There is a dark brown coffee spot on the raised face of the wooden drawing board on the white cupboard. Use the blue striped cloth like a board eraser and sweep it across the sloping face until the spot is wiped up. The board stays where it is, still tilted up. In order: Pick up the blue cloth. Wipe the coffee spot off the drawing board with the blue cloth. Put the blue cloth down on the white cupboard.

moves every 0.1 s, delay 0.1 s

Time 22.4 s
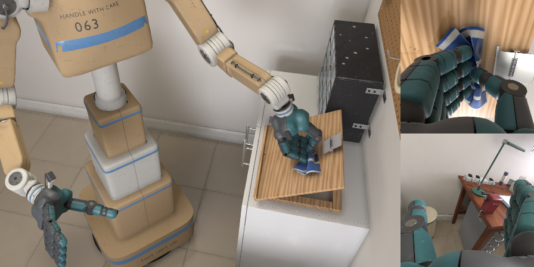C545 R420739393581509443447471420157t500404681i543593684m514593684r486593684l457593684e333706502 L590744472549587489584450480000t500520678i543498683m514498683r486498683l457498683e515695550

L508498531
L508498531
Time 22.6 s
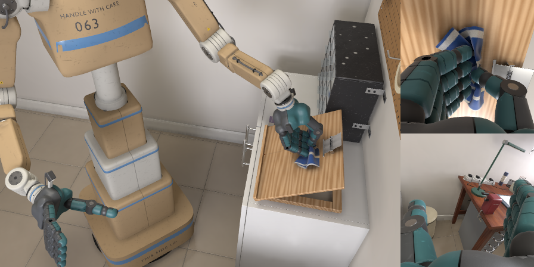C545 R420739393581509443447471420157t500404681i543593684m514593684r486593684l457593684e333706502 L592744479549587489584450480000t500520678i543498683m514498683r486498683l457498683e516695556

L509497530
L509497531
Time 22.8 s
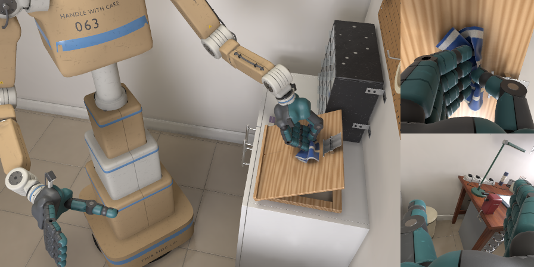C545 R420739393581509443447471420157t500404681i543593684m514593684r486593684l457593684e333706502 L594744486549587489584450480000t500520678i543498683m514498683r486498683l457498683e518695562

L507497529
L504498518
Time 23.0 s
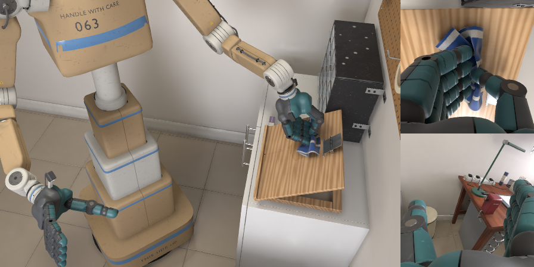C545 R420739393581509443447471420157t500404681i543593684m514593684r486593684l457593684e333706502 L596744492549587489584450480000t500520678i543498683m514498683r486498683l457498683e520695569

hold
L499498500
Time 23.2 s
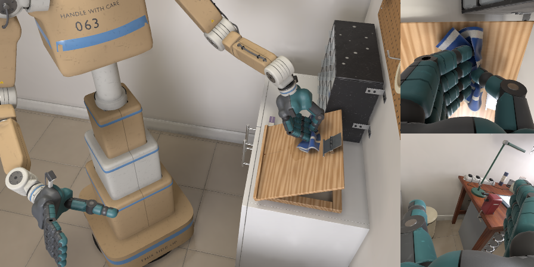C545 R420739393581509443447471420157t500404681i543593684m514593684r486593684l457593684e333706502 L597743495548587488584450480000t500520678i543498683m514498683r486498683l457498683e521694573

hold
hold
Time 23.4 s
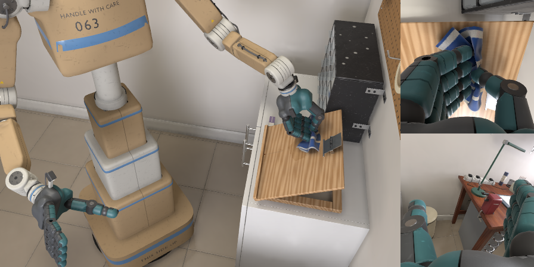C545 R420739393581509443447471420157t500404681i543593684m514593684r486593684l457593684e333706502 L597743495548587489584450480000t500520678i543498683m514498683r486498683l457498683e521694573

L499498501
L498499501
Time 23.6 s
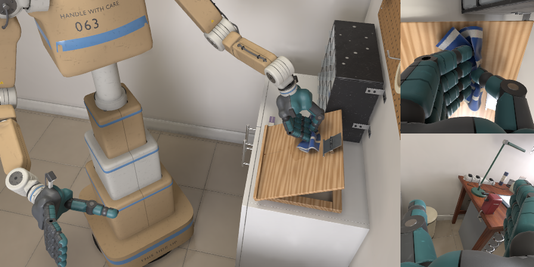C545 R420739393581509443447471420157t500404681i543593684m514593684r486593684l457593684e333706502 L596743495548587489584450480000t500520678i543498683m514498683r486498683l457498683e521694573

L489504497
L477510492
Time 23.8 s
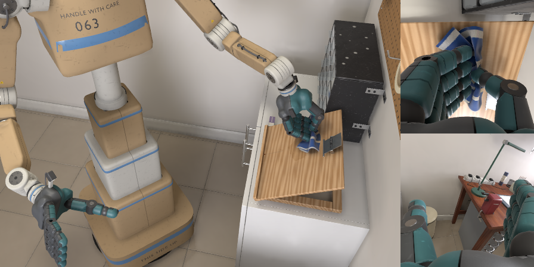C545 R420739393581509443447471420157t500404681i543593684m514593684r486593684l457593684e333706502 L596744495549587489584450480000t500520678i543498683m514498683r486498683l457498683e521694573

L470513490
L469514489
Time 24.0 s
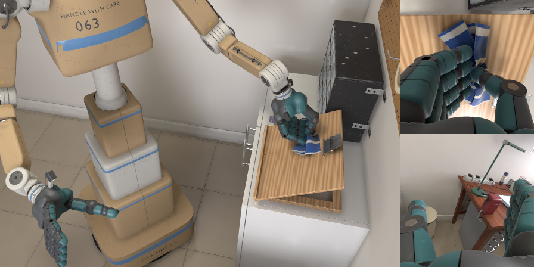C545 R420739393581509442447471420157t500404681i543593684m514593684r486593684l457593684e333706502 L590747493548587489584450480000t500520678i543498683m514498683r486498683l457498683e517696572

L471514488
L472513487
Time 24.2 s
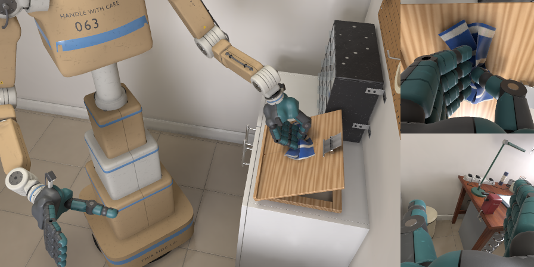C545 R420739393581509442447471420157t500404681i543593684m514593684r486593684l457593684e333706502 L584750490549587489584450480000t500520678i543498683m514498683r486498683l457498683e512700570

L472512485500500501500
L473511482
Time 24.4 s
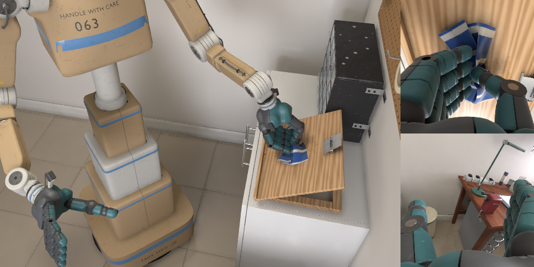C545 R420739393581509442447471420157t500404681i543593684m514593684r486593684l457593684e333706502 L578753487549587489584450480000t500520678i543498683m514498683r486498683l457498683e506703567

L474511480
L474511480
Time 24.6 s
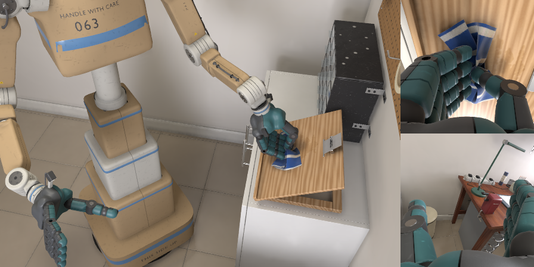C545 R420739393581509442447471420157t500404681i543593684m514593684r486593684l457593684e333706502 L573755483548587489585451480000t500520678i543498683m514498683r486498683l457498683e501705564

L474510482
L475511484
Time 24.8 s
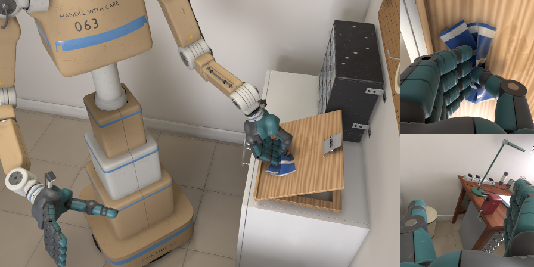C545 R420739393581509442447471420157t500404681i543593684m514593684r486593684l457593684e333706502 L567758479548587489585451480000t500520678i543498683m514498683r486498683l457498683e496706560

L480509494
L486507507
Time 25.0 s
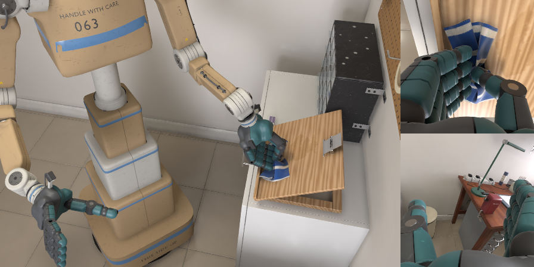C545 R420739393581509442447471420157t500404681i543593684m514593684r486593684l457593684e333706502 L562760475548587489585451480000t500520678i543498683m514498683r486498683l457498683e491707556

L496504521
L504501531
